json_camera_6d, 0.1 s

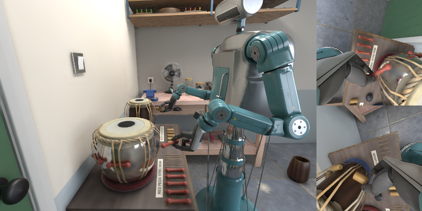R 21 29 1160, -86 37 -34, 19 86 47, 10, tips 15 29 124, 16 63 125, 7 45 63. L 71 155 644, -81 17 56, -18 -98 5, 1, tips 15 -35 125, 16 -57 126, 7 -45 63. Base. Camera 526, -3 -96 -27
{"right": {"position": [0.021, 0.029, 1.160], "rotation": [-0.470, -0.340, 0.815, 0.186, 0.864, 0.468], "gripper": 0.010, "thumb": [0.015, 0.029, 0.124], "index": [0.016, 0.063, 0.125], "middle": [0.007, 0.045, 0.063]}, "left": {"position": [0.071, 0.155, 0.644], "rotation": [-0.558, 0.059, -0.828, -0.177, -0.983, 0.049], "gripper": 0.001, "thumb": [0.015, -0.035, 0.125], "index": [0.016, -0.057, 0.126], "middle": [0.007, -0.045, 0.063]}, "base": [0.000, 0.000, 0.000]}

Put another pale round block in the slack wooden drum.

{"right": {"position": [-0.003, 0.032, 1.148], "rotation": [-0.425, -0.296, 0.855, 0.153, 0.908, 0.390], "gripper": 0.000, "thumb": [0.017, 0.042, 0.119], "index": [0.018, 0.050, 0.120], "middle": [0.007, 0.045, 0.063]}, "left": {"position": [0.054, 0.155, 0.637], "rotation": [-0.497, 0.152, -0.855, -0.145, -0.985, -0.091], "gripper": 0.000, "thumb": [0.017, -0.050, 0.120], "index": [0.019, -0.041, 0.120], "middle": [0.007, -0.045, 0.062]}, "base": [0.000, 0.000, 0.000]}
